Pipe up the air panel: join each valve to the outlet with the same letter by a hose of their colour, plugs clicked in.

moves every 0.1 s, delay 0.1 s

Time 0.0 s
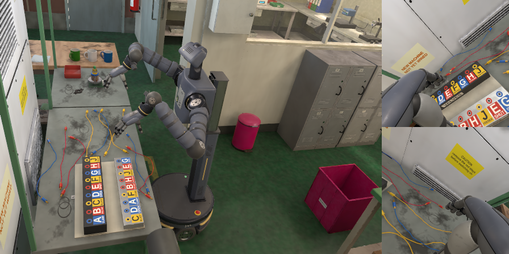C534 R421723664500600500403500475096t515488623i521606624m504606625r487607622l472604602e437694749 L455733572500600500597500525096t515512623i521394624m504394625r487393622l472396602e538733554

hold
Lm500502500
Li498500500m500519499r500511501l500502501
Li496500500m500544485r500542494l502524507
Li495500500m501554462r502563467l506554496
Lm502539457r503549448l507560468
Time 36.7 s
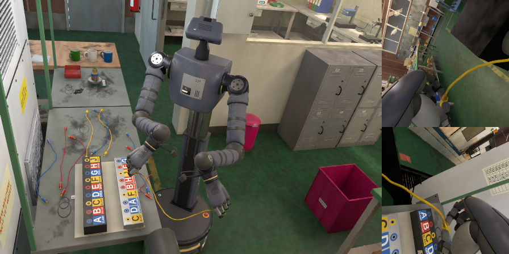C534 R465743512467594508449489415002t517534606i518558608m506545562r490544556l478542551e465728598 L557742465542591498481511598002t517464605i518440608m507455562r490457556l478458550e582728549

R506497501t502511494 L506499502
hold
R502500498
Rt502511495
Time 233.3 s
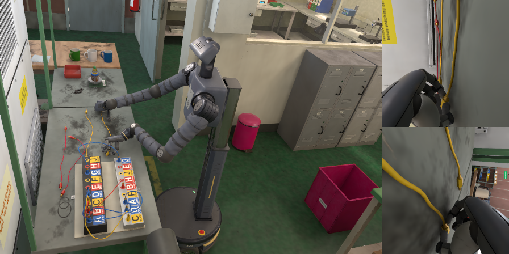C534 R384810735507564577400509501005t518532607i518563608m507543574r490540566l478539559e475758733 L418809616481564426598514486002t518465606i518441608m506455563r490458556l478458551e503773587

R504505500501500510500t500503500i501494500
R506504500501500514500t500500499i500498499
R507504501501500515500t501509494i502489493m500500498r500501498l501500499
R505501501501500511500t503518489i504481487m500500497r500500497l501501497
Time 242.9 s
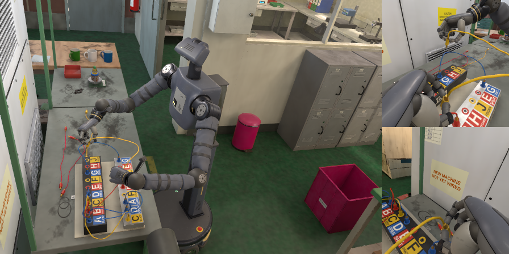C534 R408760564524583449428480434002t518535606i519558608m507545563r490543556l478542551e437757675 L454776537507576565596513475002t517465606i518441608m506455562r490457556l478458551e543759531

R511527478496496490500i505478483 L507538495499501492500t502486492i503514491
R508520484497497492500 L504527496499501494500t502483490i504516489
R504510492t503522485i504479484m500500499 L502514498t502484490i503515490
Rt503518489i504483488r500501499l500501499 Lt502487493i503513493l500499500
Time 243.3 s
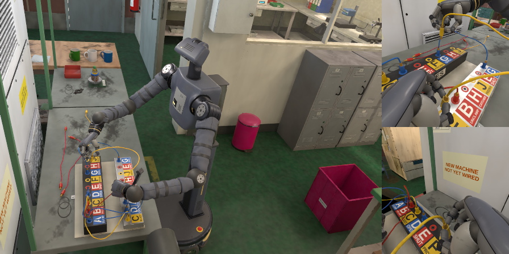C534 R413771555539576447429487430002t518535607i518558608m507545563r490543556l478542551e439758671 L457791535516574565596502474002t517465606i518441608m506454562r490457555l478458550e541760532

Rt502514492i503487491m500501498r500501498 Lt501488494i502512494
Rt501511494i502489493r500501499
Rm499500500 Ll501500500
Rm500500501r500500501
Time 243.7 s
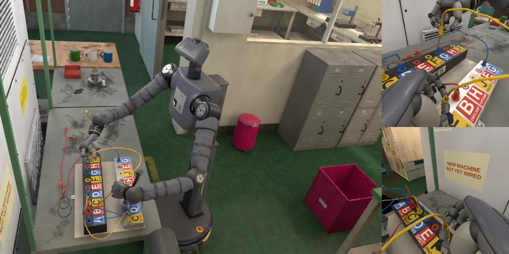C534 R414771555538576447429487430002t519534607i518558608m507546561r490544555l478543550e439758671 L457792535516574565596502474002t517465607i518442609m506454562r490457555l478457550e542760532

hold
hold
L500505501502500498500
L500511501504500496500
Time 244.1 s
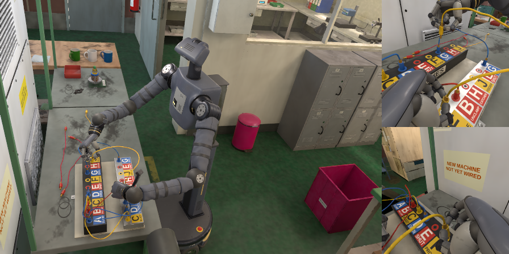C534 R414771555538576447429487430002t519534607i518558608m507546562r490544555l478543550e439758671 L457792535516574565596502474002t517465607i518442609m506454562r490457555l478458550e542760532

L499511501504500497500
L499509500
L500506500
L500505500
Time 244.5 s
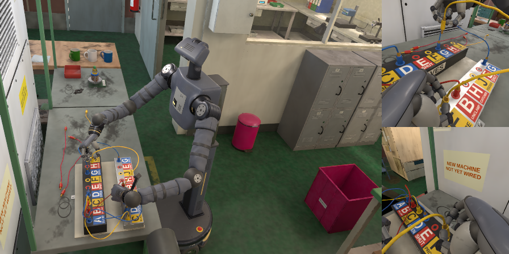C534 R413771555538576447429487430002t519534607i518558608m507546562r490544555l478543550e439758671 L457796535519570568596500474002t517465607i518442609m506454562r490457555l478458550e539761533

L500505500t502486492i503513492m500501500
L500505499t502484490i503516490r500500501
L500507499500500499500t502481489i503518489
L500508500t502479487i503519487
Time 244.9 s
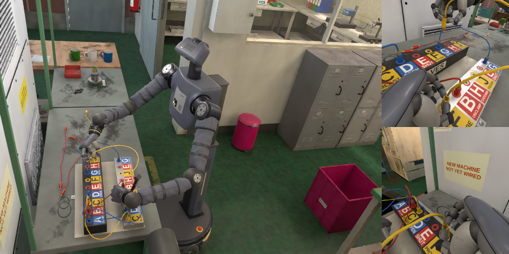C534 R414771555538576447429487430002t519534607i518558608m507546562r490544555l478543550e439758671 L457797535518571568596500474002t518465606i520442608m506455562r490457555l478458550e538761533

L500507501t502477485i503521485
Lt503475483i504523483
hold
hold
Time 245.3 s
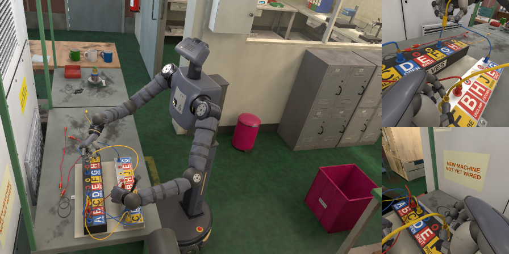C534 R414771555538576447429487430002t519534607i518558608m507546562r490544555l478543550e439758671 L457798535519571568596500474002t518465606i519442608m506455562r490457556l478458550e538761534

hold
hold
L501502500t502477485i504521485m500500501l500501501
L501500501t501487492i502512492m500501505r500500503
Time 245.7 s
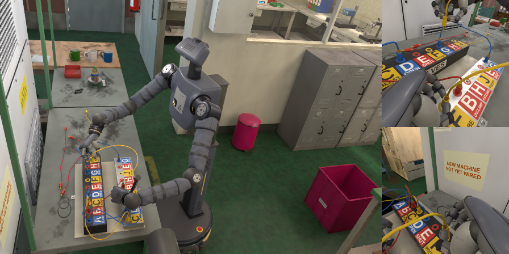C534 R414771555538576447429487430002t519534607i518558608m507546562r490544555l478543550e439758671 L457798535519571568596500474002t518465607i519442608m506455562r490457556l478458550e538761534

L500500501500500500500t500500499i500500498m500501509r500504506l501503505
L500500500499500501500t499504501i499495500m500499508r500503508l501502508
L500498500494500502500t499505501i499495500m500500506
L500496500488500504500i499495500r500499503
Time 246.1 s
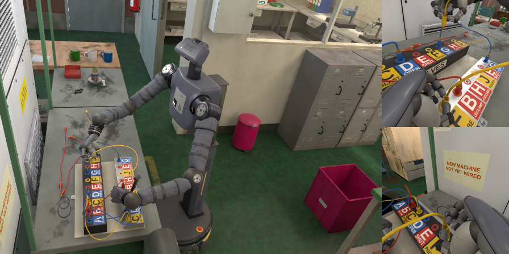C534 R413771555538576447429487430002t519534607i518558608m507546562r490544555l478543550e439758671 L457798535518571568596500474003t518466606i519440607m506456570r490460562l479461556e539761534

Rt499511493m500499501l501499501 L500495500485500505500t500502499i500499500r500500502
L501496500485500505500t500500499m500500501
L501496501485500505500i500501500
L500496501485500505500
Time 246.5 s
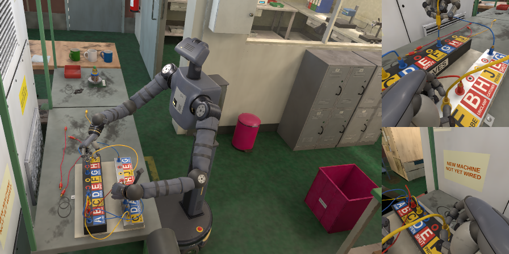C534 R413771555538576447429487430002t518534606i518558608m507545563r490544556l478542551e439758671 L457797534513586549597500474008t517470606i518436608m506456574r490460566l479460559e547760532

L500496501485500505500
L500496500485500505500
L500497500485500505500
L500497501486500505500
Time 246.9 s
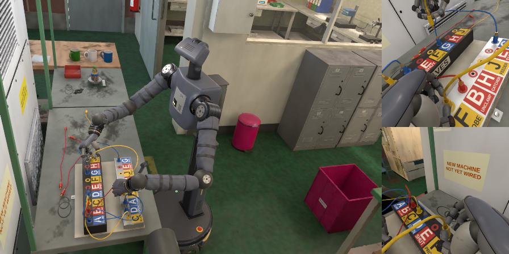C534 R413771555538576447429487430002t518534606i518558608m507545563r490544556l478542551e439758671 L457796533508595530597500474008t517470606i518437608m506456574r490460566l479460559e551760532

L501498501491500503500
hold
hold
hold
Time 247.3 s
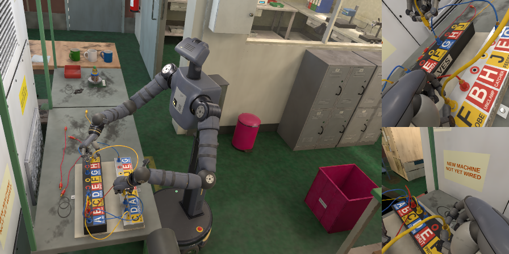C534 R413771555538576447429487430002t518534606i518558608m507545563r490544556l478542551e439758671 L457795533504599516597500474008t517470606i518437608m506456574r490460566l479460559e554759531

hold
Lt500495500i500505500
hold
Li501505500
Li501505500
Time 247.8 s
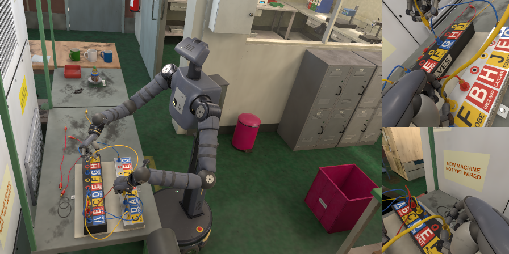C534 R413771555538576447429487430002t518534606i518558608m507545563r490544556l478542551e439758671 L457795533504599517597500474002t517465606i518441608m506456574r490460566l479460559e554759531

Lt500499500i501505500
L500500500t500498500i500505500
Lt500497500i500501500
Lt501493496i501508495m500500499r500500499
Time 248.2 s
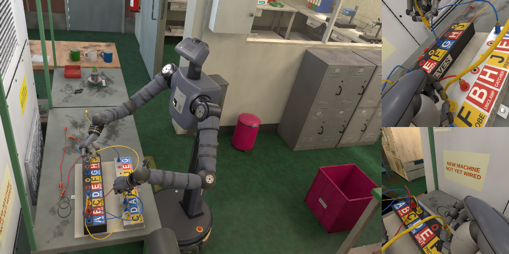C534 R413771555538576447429487430002t518534606i518558608m507545563r490544556l478542551e439758671 L457795533504599517597500474000t517464607i519445609m506456574r490460566l479460559e554759531

Lt503484490i504516489m500500497r500500497l500500498
Lt504476482i506524481
Lm500500497r500500497l501500497
Lm500500497r500500497
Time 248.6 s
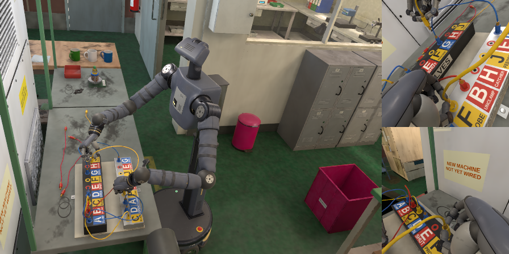C534 R413771555538576447429487430002t518534606i518558608m507545563r490544556l478542551e439758671 L457795533504599517597500474000t517464607i519445609m507456571r490460563l479460557e554759531

Lt504475482m500500497r500500497l501499498
L500502500i506524480m500500497r500500497l500500498
L500505500
L501508500500500499500t504475481m500500497r500499497l500500498
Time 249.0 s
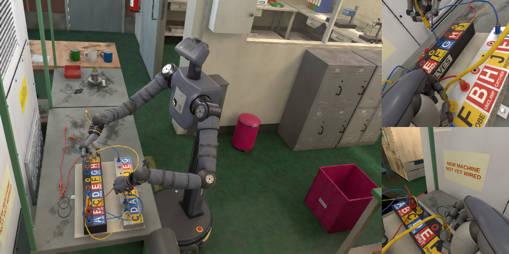C534 R414771555538576447429487430002t518534606i518558608m507545563r490544556l478542551e439758671 L457795533504599517597500474000t517464607i519445609m507456567r490460560l479460554e554759531

L502512499501500498500
L502515499i506525480m500500497r500499498l500499498
L502516499500501498500
hold
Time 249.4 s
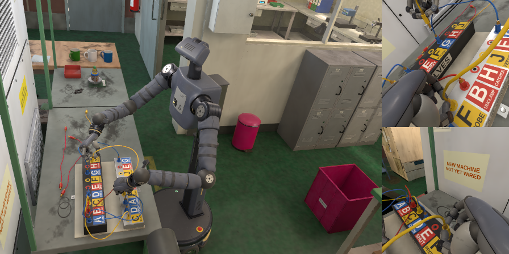C534 R414770556538576447429487431002t518534606i518558608m507545563r490544556l478542551e439758671 L457796533505598517597500474000t518464607i519445609m507456564r490459557l479459552e553759531

L503511500500500498500m500499499r499499499l500499499
hold
hold
Lr500498499
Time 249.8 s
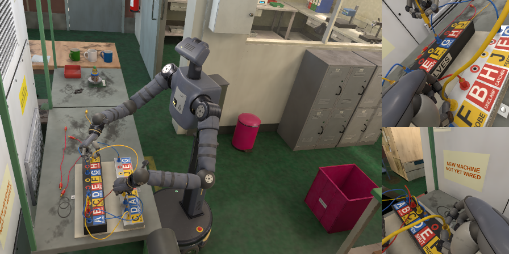C534 R414771556538576447429487431002t518534606i518558608m507545563r490544556l478542551e439758671 L457796533505598518597500474000t518464607i519445609m507455563r490458556l478458551e553759531

hold
R497507494501500499500 L502509500t502477485i505522484m500500501r500499500
R493521486502500496500 L502504501499500500500t500491496i501507495m500501504r500501502l501501503
R490532479503500494500 L501501502499500501500t498512504i498484503m500501506r500501505l501503505
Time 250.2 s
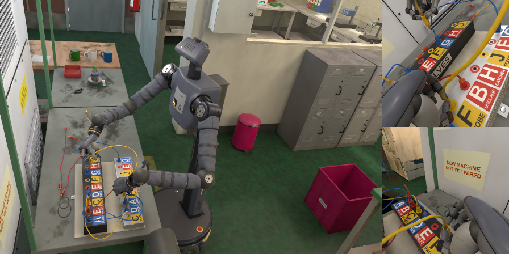C534 R413773554539576448429489430002t518534606i518558608m507545563r490544556l478542551e440758670 L457796533505598517597499474000t518464607i519445609m507455563r490457556l478458551e553759531

R488535476503500493500t501513494i502488493 L501500501t497522505i497474503m499500507r500502506l501502507
R491528482503500495500t502515492i503486491 L500499501t497525504i497472503m499500506
R496513492501500498500t502519490i504483489 L499497500i498486501m500500505r500500502l500500503
Rt502521488i504481487 L498491497t499505499i499497500r500500502l500500502
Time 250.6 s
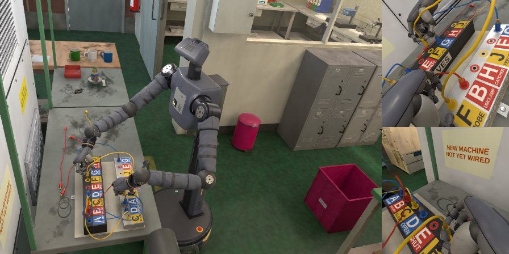C534 R410786545546575452429498430002t518534606i518558608m507545563r490544556l478542551e442754658 L457796533505599517597500474033t515485612i516419612m506456572r490459562l479461558e554760531

L496480492t500501500m500500502r500500502
Rt502516491i504484490m500501499r500500499l500501499 L493469487499499501500r500500502
Rt501512493i502488492 L489462484498497503500r500500502
L485459487497494505500
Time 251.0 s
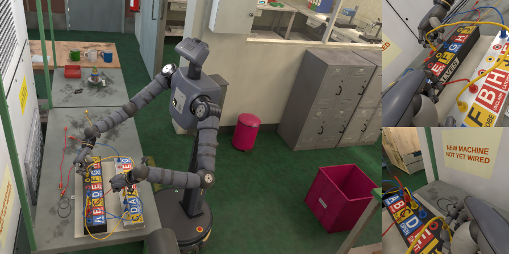C534 R409786545546574451429498430002t518534607i518558609m507545562r490544555l478542550e442753657 L455786528503599515597501475036t515488611i515418612m506456574r490459565l478461560e552757529

Rl500500501 L482460493495491507500r500501501
L483464501493488508500
L486469508493487509500e496503503
L490473513492487509500
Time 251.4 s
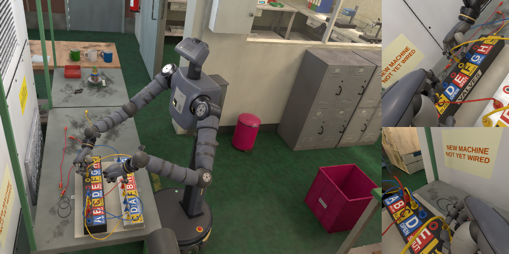C534 R409786545546574451429498430002t517534607i518558609m507546562r490544555l477543551e442753657 L446768526489599505599511492036t515488611i515418612m506456574r490460566l479461560e547754527

L494475515492486508500
L495476514491486507500
L494476510491486507500
L491475504491486507500
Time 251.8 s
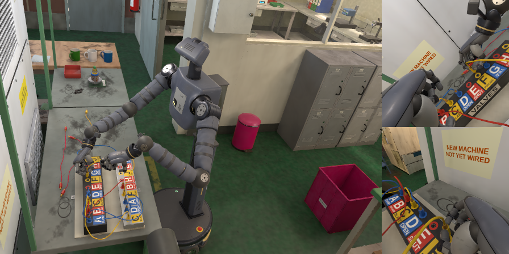C534 R409786545546574451429498430002t517534607i518558609m507546562r490544555l477543551e442753657 L443758531480598490598520508036t515488611i515419612m506456574r490460566l479461560e546755528

L487475495490486507500
L485478489491487505500
L486482488493489504500
L491489491495493503500
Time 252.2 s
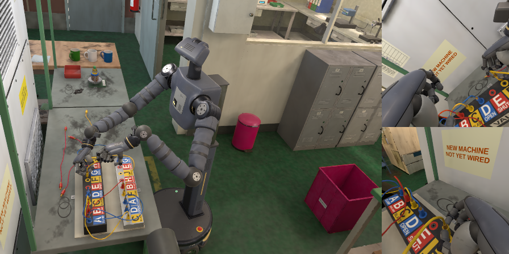C534 R409786545546574451429498430002t517534607i518558609m507546562r490544555l477543551e442753657 L437747526476593471591532526036t515488611i515419612m506456574r490460566l479461560e535755529

L496496496
hold
hold
hold
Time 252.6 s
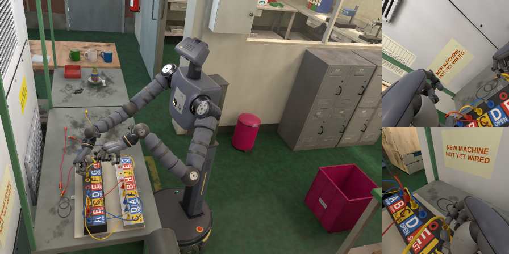C534 R409786545546574451429498430002t517534607i518558609m507546562r490544555l477543551e442753657 L436746525476592468590533527036t515488611i515419612m506456574r490460566l479461560e533755529

R501503500498500498500
R502506500495500497500
R502508500
R501508500
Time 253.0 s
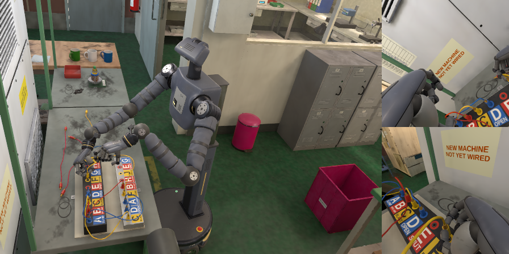C534 R410788545548571448429497430002t517534607i518558609m507546562r490544555l477543551e443755657 L436746525476592468590533527036t515488611i515419612m506456574r490460566l479461560e534755529

R500507500
R500507500e498498501
R499508501e496497502
R499510502501500499500t502515492i503486491m500499501r500500501l501499500e497498501
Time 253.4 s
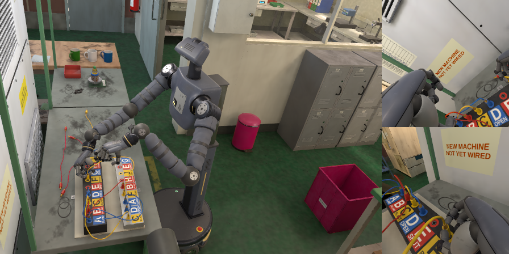C534 R410790545548571448429496430002t518534606i519558608m507546562r490544555l477543551e443754657 L436746525476592468590533527036t515488611i515419612m506456574r490460566l479461560e534755529

R499510502t502517491i504484490
Rt502520488i504482488
Rt502522486i505480486
Rt502524484i505478484 L500499500
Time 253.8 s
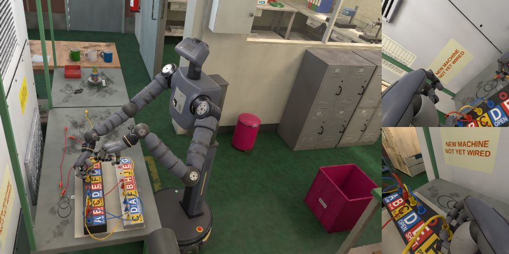C534 R410792545548571448429497430002t519534606i518558608m507545563r490544556l478542551e442754657 L436746525476592468590533527036t515488611i515419612m506456574r490460566l479461560e534755529

Rt502525483i505477483
hold
Ri505477483
hold
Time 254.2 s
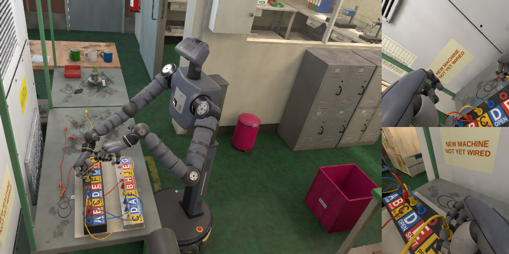C534 R410792546548571448429497430002t519535606i519558608m507545563r490544556l478542551e442754657 L436746525476592468590533527036t515488611i515419612m506456574r490460566l479461560e533755529

hold
hold
R501502500500500500500t501518489i504482488
R501500500t500506497i501494497
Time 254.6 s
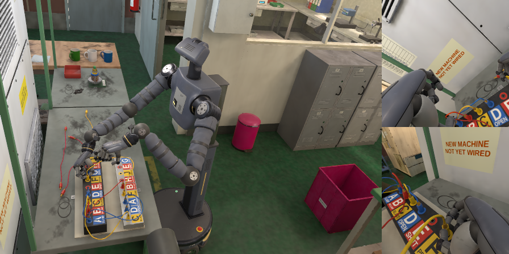C534 R410792545548571448429497430001t519535606i519558608m507545563r490544556l478542551e442754657 L436746525476592468590533527036t515488611i515419612m506456574r490460566l479461560e533755529

Rt500499500i500501500
R500500500501500501500t500497500i500502500
R500499500505500505500t500496501i500504500
R500497500510500508500t500496500
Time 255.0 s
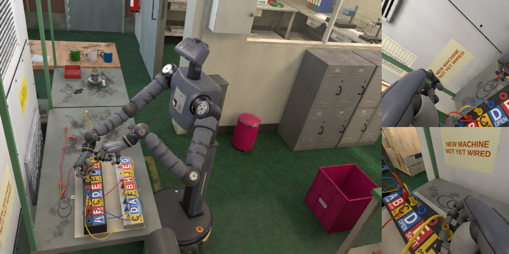C534 R410792546547572449429497430005t519532607i518560608m507545563r490544556l478542551e442754657 L436746525476592468590533527036t515488611i515419612m506456574r490460566l479461560e533755529

R500495500512501510500t500499500i500503500
R501496500513501510500t499500500m500499505r500500503l500499501
R500496500513500510500t499501500m500500506r500498506l501498505
R500496499512500510500m500500506r500497507
